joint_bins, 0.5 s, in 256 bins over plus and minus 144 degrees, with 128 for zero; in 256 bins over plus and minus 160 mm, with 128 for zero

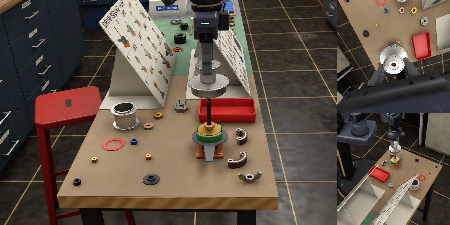R joints 35 28 78 0 74 -15, 436 -267 224, 1 0 -100, -35 -94 0, 55. Torso joints 518. Camera 682 545 573, -16 -86 -48, -97 22 -7

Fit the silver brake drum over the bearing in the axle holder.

128 130 130 128 124 128 105 128
